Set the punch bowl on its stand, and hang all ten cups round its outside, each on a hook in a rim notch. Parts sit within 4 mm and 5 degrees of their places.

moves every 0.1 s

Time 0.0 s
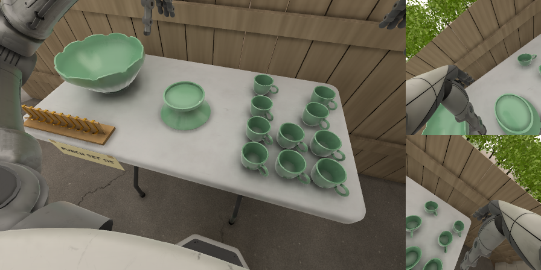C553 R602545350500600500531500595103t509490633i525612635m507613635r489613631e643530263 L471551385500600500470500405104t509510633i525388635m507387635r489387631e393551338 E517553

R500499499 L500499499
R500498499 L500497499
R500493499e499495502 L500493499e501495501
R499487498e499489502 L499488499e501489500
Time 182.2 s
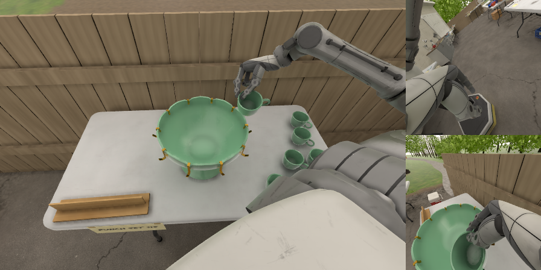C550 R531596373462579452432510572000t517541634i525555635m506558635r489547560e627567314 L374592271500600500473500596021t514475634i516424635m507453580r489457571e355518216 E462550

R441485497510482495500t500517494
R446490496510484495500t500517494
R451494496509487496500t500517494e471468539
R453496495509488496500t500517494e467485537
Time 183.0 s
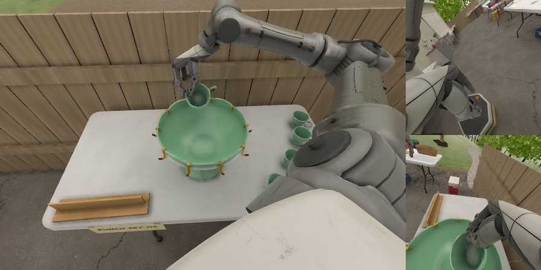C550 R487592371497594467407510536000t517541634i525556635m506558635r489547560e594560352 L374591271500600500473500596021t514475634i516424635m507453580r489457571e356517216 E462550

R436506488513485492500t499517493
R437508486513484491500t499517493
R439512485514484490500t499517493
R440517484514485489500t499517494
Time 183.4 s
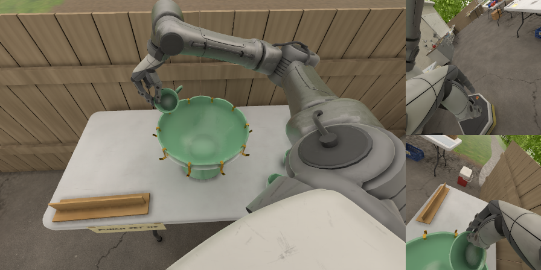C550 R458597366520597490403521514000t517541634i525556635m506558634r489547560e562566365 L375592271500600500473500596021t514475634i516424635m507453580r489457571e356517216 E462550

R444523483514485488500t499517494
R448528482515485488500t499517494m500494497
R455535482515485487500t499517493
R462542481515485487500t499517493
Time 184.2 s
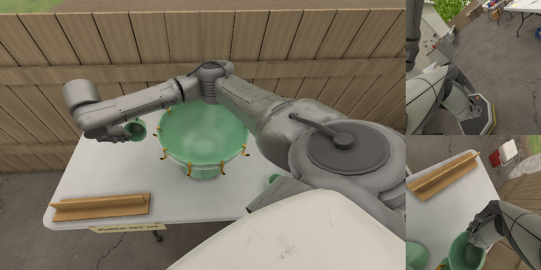C550 R432632355552573544421560493000t517541634i525556636m507557634r489547560e511575360 L375592271500600500473500596021t514475634i516424635m507453580r489457571e357517216 E462550

R514547488513488487500t498517493
R519539490510490488500t498517493
R517527493507493491500t498517493
R512516496505496495500t498516494
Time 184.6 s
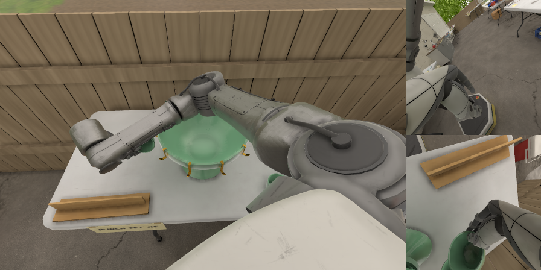C550 R438646353555557560432573493000t517541634i525556636m507558634r489547560e506582356 L375592271500600500473500596021t514475634i516424635m507453580r489457571e356517216 E462550

R507507498t498516494
Rt498516494
R501499499500500500500t498516494
Rt498516494
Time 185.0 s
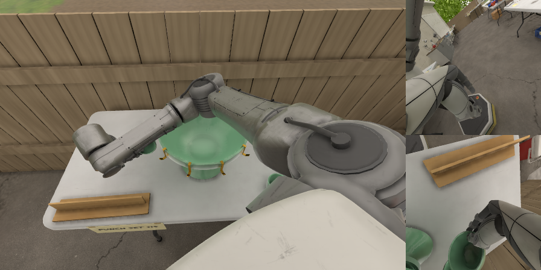C550 R438647352556556562433574493000t517541634i525556636m507557634r489547560e506583355 L375592271500600500473500596021t514475634i516424635m507453580r489457571e356517216 E462550

R502499500t498516494
R505500500503502500500t498516494
R508502500506505500500t498516494
R511504500508507500500t498516494
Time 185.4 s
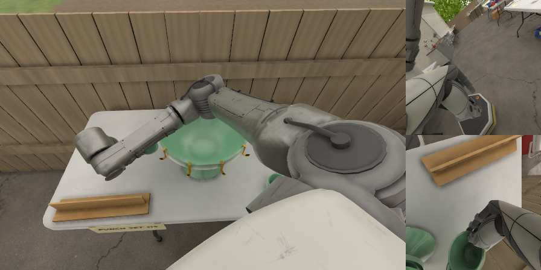C550 R441648352559552562433574501000t517541634i525556636m507557634r489547560e506584355 L375592271500600500473500596021t514475634i516424635m507453580r489457571e356517216 E462550

R514505501509507500500t497516494
R514505501506505500500t497516494e502502498
R513504500503502500500t497516494
R511504500t497516494
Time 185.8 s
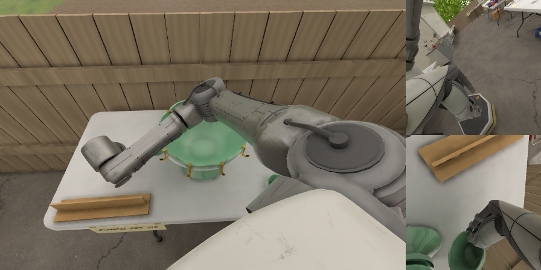C550 R446651353562548562433574510000t517541634i525556636m507557634r489547560e508586354 L375593271500600500473500596021t514475634i516424635m507453580r489457571e356518216 E462550

R510505501t497516494
R509505501t497516494
R508505500t497516494
R505505500t497516494
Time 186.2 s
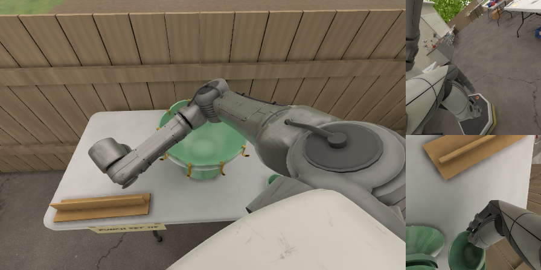C550 R449654353562548562433574510000t517541634i525556636m507557634r489547560e511588355 L375593271500600500473500596021t514475634i516424635m507453580r489457571e356518216 E462550

R503505500t497516494
R502504499t497516494
R502503499t497516494
R501501500t497516494
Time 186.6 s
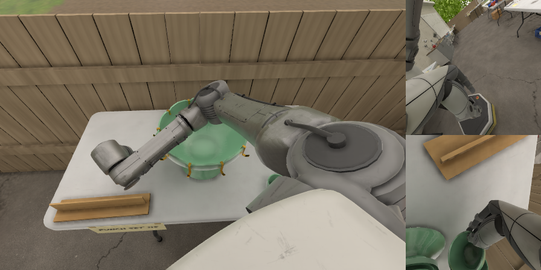C550 R450656353562548562433574510000t517541634i525556636m507557634r489547560e511589355 L375593271500600500473500596021t514475634i516424635m507453580r489457571e356518216 E462550

Rt497516494
Rt497516494
Rt497516494
Rt496516494
Rt496516494
R502499500t496516494
R503499500t496516494
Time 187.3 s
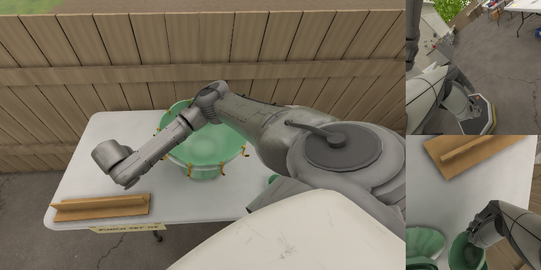C550 R450656353562548562433574510000t517541634i525556636m507557634r489547560e511589355 L375593271500600500473500596021t514475634i516424635m507453580r489457571e356518216 E462550

Rt496516494
Rt496516494
Rt496516494
Rt496516494
Rt498508498i499496499m500497499
R501500500t500501500i500499500m500499500
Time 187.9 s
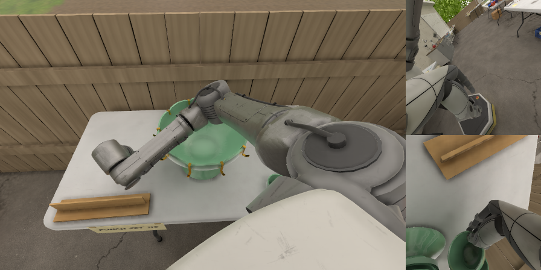C550 R450656353562548562433574510000t517541634i525557636m507558635r489547560e512589355 L375593271500600500473500596021t514475634i516424635m507453580r489457571e356518216 E462550

Rt500499500i500501500m500501500
hold
Rt500500499i500501499m500501499
Rt500499500i500501500m500502500
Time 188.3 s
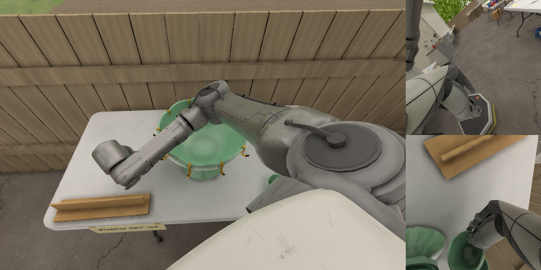C550 R450656353562548562433574510003t517539634i525558636m507559634r489547560e512589355 L375593271500600500473500596021t514475634i516424635m507453580r489457571e356518216 E462550

Rt499495500i500506500m500506500
Rt499491500i500513500m500509501r500498505
R501499498t498489500m500511500r500497507
R500498496t499491500i500511500m500510501r500497507
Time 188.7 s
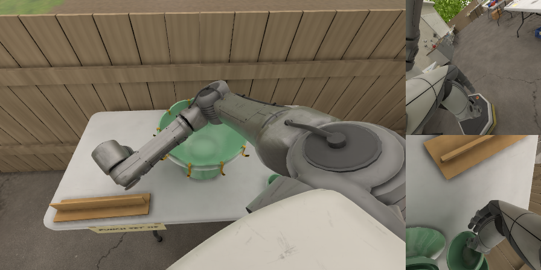C550 R450656353562548562433574510024t515529634i525570636m507570635r489544566e511589355 L375593271500600500473500596021t514475634i516424635m507453580r489457571e356518216 E462550

R498496493t499495500r500499506
R496494489t500499500
R494492485
R493489482r500500501
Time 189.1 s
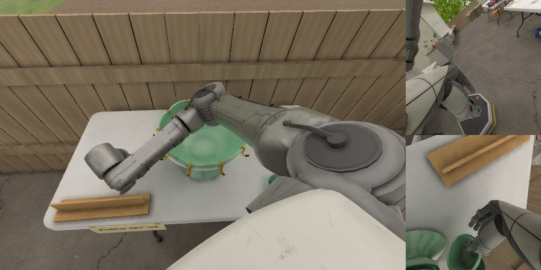C550 R447653348562548562433574510031t515527634i525574636m507574636r489544571e509589353 L375593271500600500473500596021t514475634i516424635m507453580r489457571e356518216 E462550

R493483485500501502500e487490500
R494475492500502504500e488473508
R496465502499503506500e493458515
R498454512499504508500e505458518
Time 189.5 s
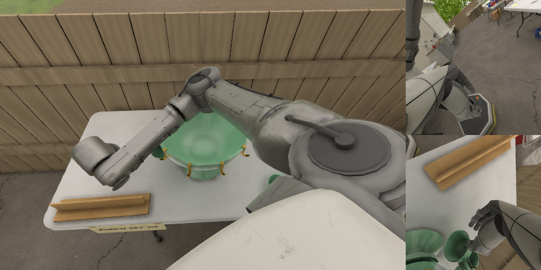C550 R445644345561551561430570511031t515527634i525574636m507574636r489544571e505579356 L375593271500600500473500596021t514475634i516424635m507453580r489457571e356517216 E462550

R503448521499505510500e519465519
R509447527500506512500e529470519
R516450531500507512500e536472518
R523455534501508512500
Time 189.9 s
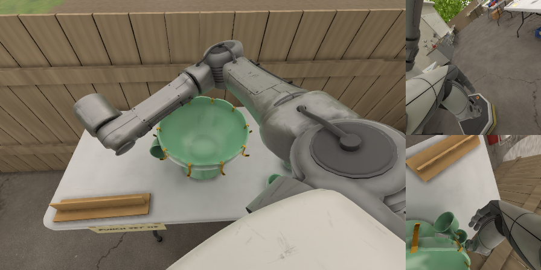C550 R448620358555563555419555518031t515527634i525574636m507574636r489544571e517565364 L375592271500600500473500596021t514475634i516424635m507453580r489457571e356517216 E462550

R530460535501509512500
R538467536502510511500
R544474536502511511500
R549479535502512511500
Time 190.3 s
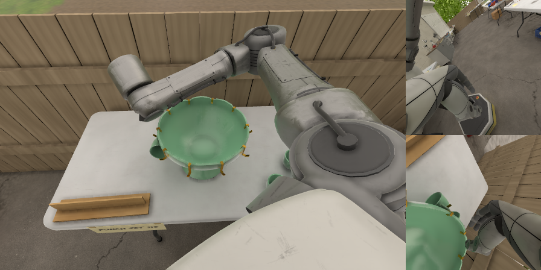C550 R465607373551571548414540532031t515527634i525574636m507574636r489544571e541557369 L375592271500600500473500596021t514475634i516424635m507453580r489457571e356517216 E462550

R553484533502512511500e566485496
R555489530502512510500e567491490
R556493527502512509500
R557496525502512509500
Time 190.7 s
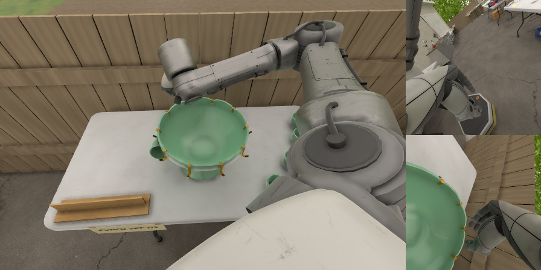C550 R488604386547578541416525548031t515527634i525574636m507574636r489544571e570553364 L375593271500600500473500596021t514475634i516424635m507453580r489457571e356518216 E462550

R559500521502512509500
R560502518501513508500
R560505513501513508500
R559508509501513508500
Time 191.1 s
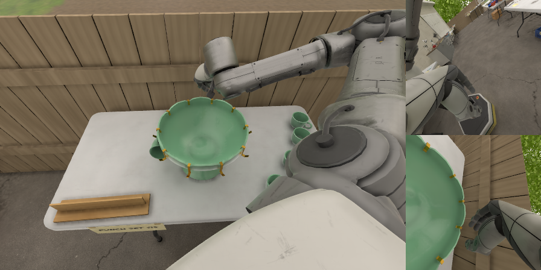C550 R511605392544583535423515562031t515527634i525574636m507574636r489544571e595544352 L374593271500600500473500596021t514475634i516424635m507453580r489457571e356518216 E462550

R558513503500512507500
R556517498499512506500
R555521492498512506500
R553524487498512506500
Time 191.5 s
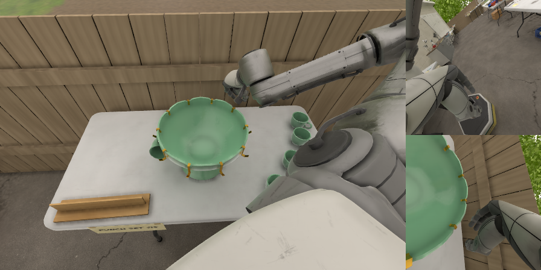C550 R538614391541588525436508576031t515527634i525574636m507574636r489544571e610531337 L374593271500600500473500596021t514475634i516424635m507453580r489457571e355518216 E462550

R551527481498512505500
R548528477497512504500
R545530472496512504500
R543530469496511504500
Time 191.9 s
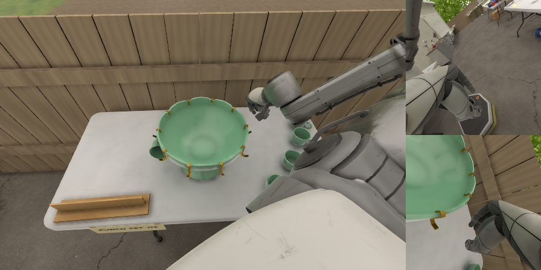C550 R558627380538591514450508586031t515527634i525574636m507574636r489544571e614520328 L374593271500600500473500596021t514475634i516424635m507453580r489457571e355518216 E462550

R542530466495511503500
R541530463495511503500
R539530460495511503500
R538529459495510503500
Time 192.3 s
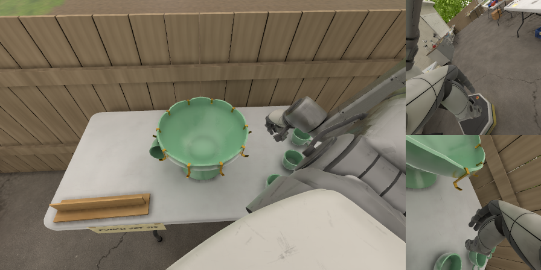C550 R575641364535594502463512592031t515527634i525574636m507574636r489544571e615517325 L374593271500600500473500596021t514475634i516424635m507453580r489457571e355518216 E462550

R537529458494510502500
R536529457494510502500
R534527459495510502500
R531524461495509502500
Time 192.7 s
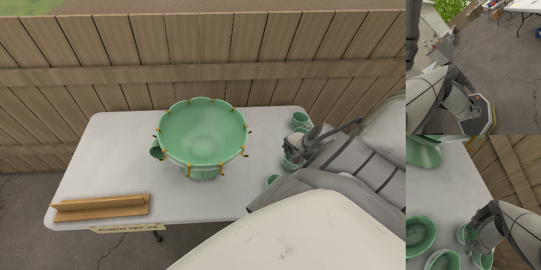C550 R590654345531595490477518596031t515527634i525574636m507574636r489544571e616521325 L374593271500600500473500596021t514475634i516424635m507453580r489457571e355518216 E462550

R524518469496507502500
R516512479497505501500
R508506488
hold
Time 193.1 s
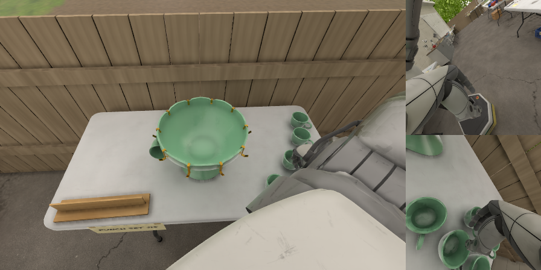C550 R596659337529595485482521596031t515527634i525574636m507574636r489544571e617524325 L374593271500600500473500596021t514475634i516424635m507453580r489457571e355518217 E462550

R501499498
hold
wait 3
R499499499
R498499499
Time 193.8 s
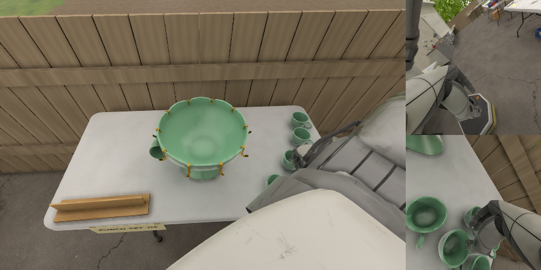C550 R596659337529594484482521596031t515527634i525574636m507574636r489544571e618524325 L374593271500600500473500596021t514475634i516424635m507453580r489457571e355518217 E462550

hold
hold
hold
R500502498t500503501i500496500m500496500
R500506498t501504501i500494500m500494500
